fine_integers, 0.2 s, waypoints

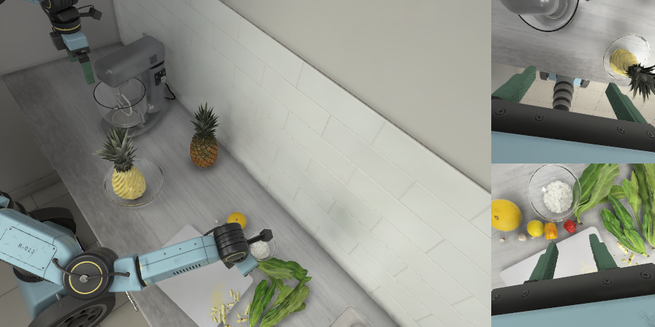R 514 -634 885, 31 0 -95, -4 -100 -1, 50. L 396 15 1164, 0 0 -100, 0 -100 0, 110. Camera 216 -851 1763, 46 43 -78, 77 -62 12
51449,-63430,88491,-30956,651,-4914,4984,39605,1531,116391,31408,10,4,11000

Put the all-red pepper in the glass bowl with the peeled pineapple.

52939,-62979,84103,-30902,531,-5158,4573,39667,1510,116379,31406,7,-4,11000
